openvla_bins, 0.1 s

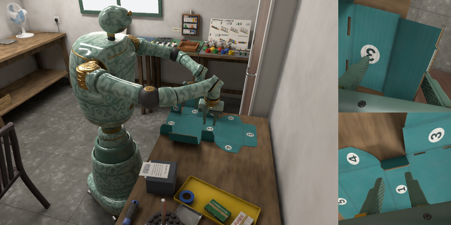R 197 48 1181, 2 79 61, -97 -14 21, 36. L 176 -54 1510, -2 88 48, 25 -46 85, 84. Base. Camera 794, 0 -85 -53

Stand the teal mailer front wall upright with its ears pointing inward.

128 128 128 128 128 128 83 129 122 129 128 128 128 193 128 128 128
